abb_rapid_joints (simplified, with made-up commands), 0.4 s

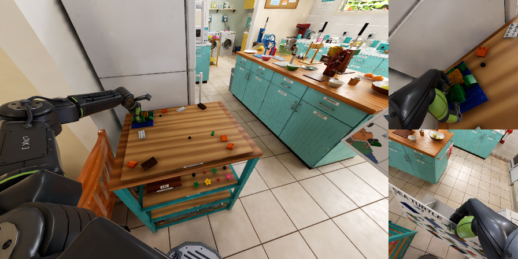R joints 134 52 -87 46 -104 112 -128, 478 -502 1289, 7 41 -91, 54 -78 -32, 0, tips 15 40 124, 20 53 126, 3 53 126, -13 51 122, -27 51 109. L joints 103 68 -120 70 72 -48 52, 550 584 896, 0 0 -100, -79 -62 0, 27, tips 16 -18 106, 16 -76 107, 6 -44 70, -10 -40 62, -21 -39 57. Torso joints 384. Base. Head 24 41. Camera 100 33 1360, 69 30 -66, 40 -92 0
T_ROB_R: MoveAbsJ [133.6,51.9,-86.6,45.9,-103.6,112.3,-128.1], v10, fine, tool0;
T_ROB_R: g_MoveTo 0.0;
T_ROB_R: Set_thumb [14.5,40.1,124.4];
T_ROB_R: Set_index [19.9,53.2,126.0];
T_ROB_R: Set_middle [3.3,53.4,125.7];
T_ROB_R: Set_ring [-13.2,51.3,121.6];
T_ROB_R: Set_little [-26.8,50.7,108.8];
T_ROB_L: MoveAbsJ [103.0,68.2,-119.6,69.9,71.7,-48.2,51.5], v10, fine, tool0;
T_ROB_L: g_MoveTo 26.9;
T_ROB_L: Set_thumb [15.7,-18.1,106.1];
T_ROB_L: Set_index [16.5,-75.7,107.2];
T_ROB_L: Set_middle [6.3,-44.3,70.3];
T_ROB_L: Set_ring [-9.9,-40.5,62.3];
T_ROB_L: Set_little [-21.4,-39.3,56.7];
Set_torso [383.9];
Set_base [0.0,0.0,0.0];
Set_head [23.5,41.3];

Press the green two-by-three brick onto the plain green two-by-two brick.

T_ROB_R: MoveAbsJ [133.7,51.8,-86.6,45.8,-103.6,112.4,-128.2], v10, fine, tool0;
T_ROB_R: g_MoveTo 0.4;
T_ROB_R: Set_thumb [15.7,59.1,116.4];
T_ROB_R: Set_index [19.6,38.3,119.8];
T_ROB_R: Set_middle [3.5,51.5,124.8];
T_ROB_R: Set_ring [-12.6,48.7,120.5];
T_ROB_R: Set_little [-26.8,50.6,108.7];
T_ROB_L: MoveAbsJ [103.0,66.4,-118.8,67.0,73.4,-49.0,49.9], v40, fine, tool0;
T_ROB_L: g_MoveTo 17.9;
T_ROB_L: Set_thumb [16.7,-22.1,106.1];
T_ROB_L: Set_index [16.7,-66.9,107.2];
T_ROB_L: Set_middle [6.3,-43.2,74.7];
T_ROB_L: Set_ring [-9.9,-40.4,66.4];
T_ROB_L: Set_little [-21.5,-38.6,59.7];
